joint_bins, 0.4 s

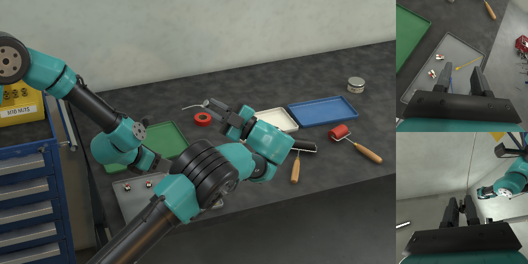R joints 5 50 82 -102 -101 3, 715 -116 356, -20 93 31, -69 9 -71, 17. L joints -23 41 109 45 -22 135, 648 11 145, 73 -26 -63, -23 -96 13, 40. Camera -371 -920 1291, 63 49 -60, 62 -78 1

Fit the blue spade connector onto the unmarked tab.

128 128 128 128 128 128 0 127 153 140 112 74 198 109
